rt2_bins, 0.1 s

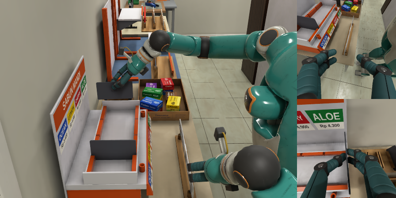R 582 -282 213, 70 -1 -72, 0 -100 1, 0, tips 0 -7 144, 12 7 146, -12 7 146. L 319 166 203, 13 -74 -66, -98 -17 1, 49, tips 0 34 146, 12 -33 147, -12 -33 147. Base. Camera 462 712 683, 0 -88 -47, -100 1 -1

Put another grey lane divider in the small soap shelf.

0 125 150 126 128 128 128 255 128 128 128 128 128 128 128 128 128 128 128 128 128 128 128 154 128 128 128 128 128 128 128 128 128 128 128 128
